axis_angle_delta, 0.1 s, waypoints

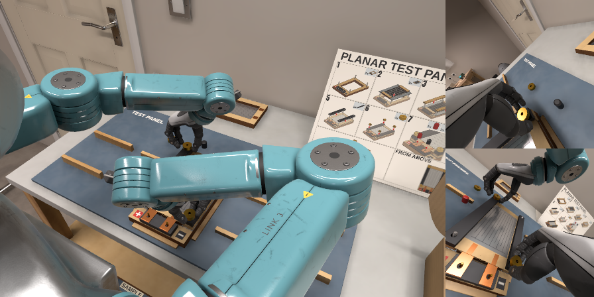R 386 -64 68, 0 1 -100, 96 -26 0, 17, tips 15 30 124, 23 63 125, 6 61 125. L 571 62 66, 0 0 -100, 1 -100 0, 32, tips 15 -23 125, 24 -70 125, 7 -71 125. Base. Camera 64 -313 614, 66 35 -67, 47 -88 0

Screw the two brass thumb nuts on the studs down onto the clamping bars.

right position: 0.0 0.0 0.0; rotation: -0.60 0.45 0.66 0.6; gripper: 0.3; thumb: 0.3 1.2 -0.3; index: -0.1 -0.6 -0.2; middle: 0.0 -0.5 -0.3
left position: 0.0 -0.1 0.1; rotation: 0.04 -0.31 -0.95 0.3; gripper: 3.2; thumb: 0.1 0.0 0.0; index: 0.0 0.0 0.0; middle: 0.0 0.0 0.0
base: 0.0 -0.1 0.0
